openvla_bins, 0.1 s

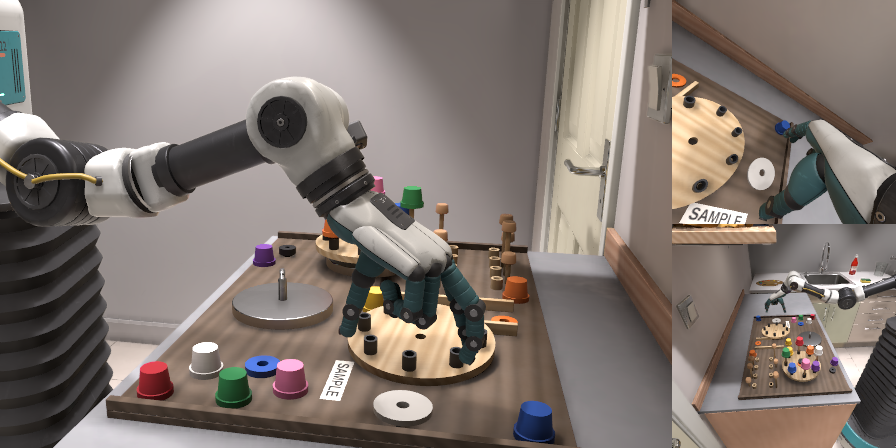R 66 103 623, 0 96 26, 93 10 -35, 96, tips 15 -11 123, 23 105 124, 6 105 125, -10 40 66, -21 39 60. Base. Camera 350, 0 -96 -26

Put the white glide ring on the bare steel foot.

128 134 130 128 128 128 194 128 131 128 128 125 128 128 125 128 128 128 128 128 128 128 128 128 128
